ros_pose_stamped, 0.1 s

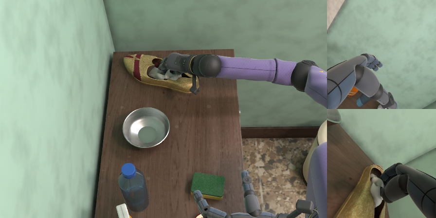R 587 -630 51, 21 -39 -90, 88 -32 35, 0, tips 15 36 103, 26 51 107, 7 51 107. L 457 -37 438, 43 -90 -11, -90 -44 5, 83, tips 17 11 104, 26 -92 107, 7 -92 107. Camera 515 298 1228, 6 -55 -83, -100 -2 -6
right_pose: {position: {x: 0.5866, y: -0.6303, z: 0.0514}, orientation: {x: 0.812, y: 0.538, z: -0.019, w: 0.227}}
right_gripper: {position: 0.0000}
right_thumb: {thumb_x: 0.0155, thumb_y: 0.0360, thumb_z: 0.1032}
right_index: {index_x: 0.0263, index_y: 0.0505, index_z: 0.1066}
right_middle: {middle_x: 0.0072, middle_y: 0.0506, middle_z: 0.1066}
left_pose: {position: {x: 0.4572, y: -0.0366, z: 0.4377}, orientation: {x: 0.640, y: -0.379, z: 0.557, w: 0.370}}
left_gripper: {position: 0.0826}
left_thumb: {thumb_x: 0.0167, thumb_y: 0.0108, thumb_z: 0.1042}
left_index: {index_x: 0.0263, index_y: -0.0917, index_z: 0.1066}
left_middle: {middle_x: 0.0072, middle_y: -0.0918, middle_z: 0.1066}

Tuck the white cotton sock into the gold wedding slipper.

right_pose: {position: {x: 0.5871, y: -0.6305, z: 0.0465}, orientation: {x: 0.811, y: 0.538, z: -0.019, w: 0.227}}
right_thumb: {thumb_x: 0.0209, thumb_y: 0.0629, thumb_z: 0.0880}
right_index: {index_x: 0.0263, index_y: 0.0280, index_z: 0.0936}
right_middle: {middle_x: 0.0072, middle_y: 0.0378, middle_z: 0.1001}
left_pose: {position: {x: 0.4573, y: -0.0366, z: 0.4376}, orientation: {x: 0.639, y: -0.379, z: 0.557, w: 0.370}}
